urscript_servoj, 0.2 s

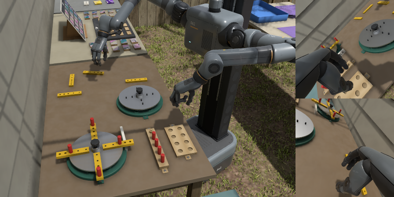R joints 94 98 -105 115 97 -33 6, 575 -334 128, 0 0 -100, 89 46 0, 45, tips 16 16 123, 26 77 125, 6 77 124, -13 40 66. L joints 12 102 -11 130 95 -46 8, 502 279 165, 0 0 -100, -82 57 0, 33, tips 17 -22 124, 26 -72 125, 6 -71 125, -13 -40 66. Torso joints 566. Base. Camera 1182 962 871, -48 -66 -58, -81 59 0
servoj([1.6350, 1.7057, -1.8361, 2.0105, 1.6855, -0.5802, 0.1101]) # right
rq_move(136) # right
set_thumb([0.016, 0.016, 0.123]) # right
set_index([0.026, 0.077, 0.125]) # right
set_middle([0.006, 0.077, 0.124]) # right
set_ring([-0.013, 0.040, 0.066]) # right
servoj([0.2073, 1.7841, -0.1870, 2.2729, 1.6588, -0.8044, 0.1391]) # left
rq_move(167) # left
set_thumb([0.017, -0.022, 0.124]) # left
set_index([0.026, -0.072, 0.125]) # left
set_middle([0.006, -0.071, 0.125]) # left
set_ring([-0.013, -0.040, 0.066]) # left
set_torso([0.566])
set_base([0.000, 0.000, 0.0000])

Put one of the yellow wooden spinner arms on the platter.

servoj([1.5560, 1.6690, -1.7439, 1.7719, 2.1258, -0.6846, -0.5037]) # right
set_thumb([0.017, 0.016, 0.123]) # right
set_index([0.026, 0.077, 0.124]) # right
servoj([0.2127, 1.7784, -0.1910, 2.2724, 1.6543, -0.8100, 0.1408]) # left
set_index([0.025, -0.072, 0.125]) # left
set_base([0.000, 0.000, -0.0001])
